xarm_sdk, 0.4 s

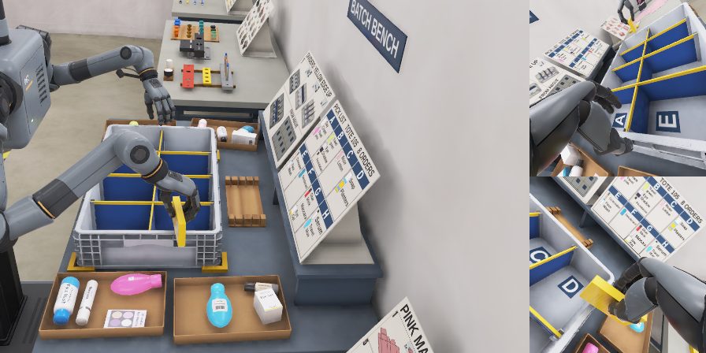R 525 -306 196, -1 0 -100, 98 18 -1, 13, tips 16 31 123, 25 60 125, 6 60 124, -14 60 121. L 427 306 157, 8 -13 -99, -58 80 -15, 60, tips 16 -9 123, 27 -84 125, 6 -85 125, -16 -84 121. Base. Camera 560 -1372 972, 14 84 -52, 99 -10 9
right.set_servo_cartesian([524.7, -305.6, 195.9, -179.4, -0.2, 100.6])
right.set_gripper_position(112)
right.move_thumb(16.3, 31.1, 123.3)
right.move_index(24.7, 60.0, 125.1)
right.move_middle(5.6, 60.5, 124.4)
right.move_ring(-13.8, 60.4, 121.2)
left.set_servo_cartesian([426.6, 305.7, 156.9, -171.6, -0.6, -144.5])
left.set_gripper_position(529)
left.move_thumb(16.5, -8.5, 123.3)
left.move_index(27.0, -84.4, 124.9)
left.move_middle(5.6, -85.0, 124.6)
left.move_ring(-15.9, -84.5, 121.3)
base.move(0.0, 0.0, 0.0)

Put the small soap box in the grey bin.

right.set_servo_cartesian([507.8, -225.3, 192.5, -179.5, -0.5, 104.5])
right.set_gripper_position(2)
right.move_thumb(17.7, 47.0, 118.3)
right.move_index(23.7, 48.8, 121.2)
right.move_middle(5.6, 55.7, 122.5)
right.move_ring(-13.7, 58.2, 120.3)
left.set_servo_cartesian([410.9, 407.2, 115.1, -172.3, -0.5, -131.8])
left.move_thumb(16.6, -8.6, 123.4)
left.move_index(27.1, -84.4, 124.8)
left.move_middle(5.6, -84.5, 124.6)
left.move_ring(-16.0, -84.7, 121.3)
